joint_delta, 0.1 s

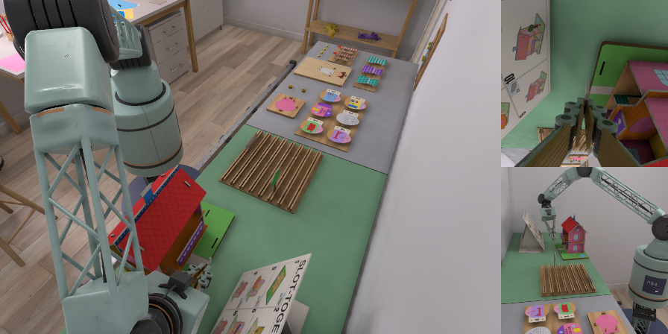R joints 106 59 70 19 89 34, -74 -781 101, 47 47 -75, -59 80 13, 3. Torso joints 72. Base. Camera -133 -1080 790, 37 57 -73, 85 -52 2

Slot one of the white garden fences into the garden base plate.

R522506508496486488497 B500500500
